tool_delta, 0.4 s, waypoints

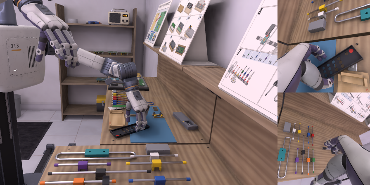R -211 95 589, 0 100 0, 93 0 -38, 96, tips 15 -12 123, 21 106 124, 4 106 125, -13 107 122, -28 104 102. L -5 394 867, -9 99 11, -62 -15 77, 58, tips 15 -11 124, 23 -83 125, 6 -84 125, -10 -40 66, -21 -39 59. Base. Camera 1210, 1 28 96, 100 -5 0

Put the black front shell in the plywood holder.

R500500500 L500498513500500500501t500500500i500500500m500500500r500500500l500500500 B500500500
